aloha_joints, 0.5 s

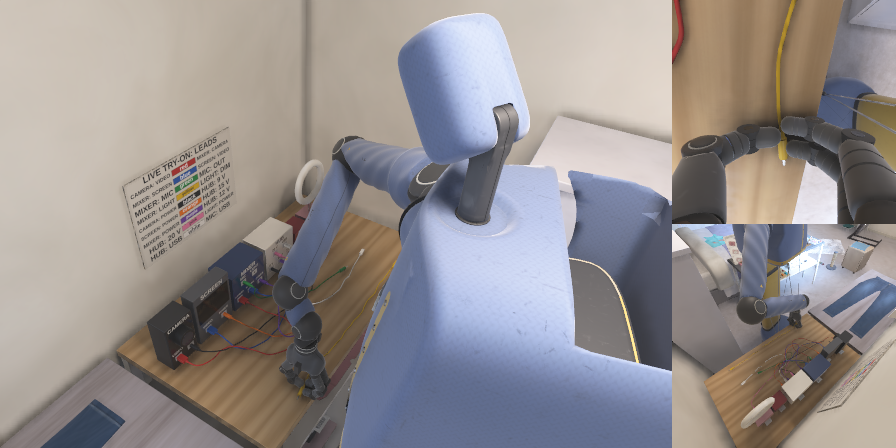R joints 56 55 -111 126 -55 -44 -19, 361 -264 1, 1 2 -100, -98 19 -1, 2, tips 0 -15 158, 15 6 159, -15 14 160. Torso joints 915. Base. Camera 96 514 1234, 19 -76 -61, -96 -28 4
[0.981, 0.956, -1.943, 2.194, -0.957, -0.761, -0.325, 0.01, 0.000, -0.015, 0.158, 0.015, 0.006, 0.159, -0.015, 0.014, 0.160, 0.915, 0.000, 0.000, 0.000]

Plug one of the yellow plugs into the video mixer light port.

[1.002, 0.965, -1.935, 2.230, -1.002, -0.757, -0.282, 0.00, 0.000, -0.014, 0.158, 0.015, 0.004, 0.158, -0.015, 0.012, 0.160, 0.915, 0.000, 0.000, 0.000]
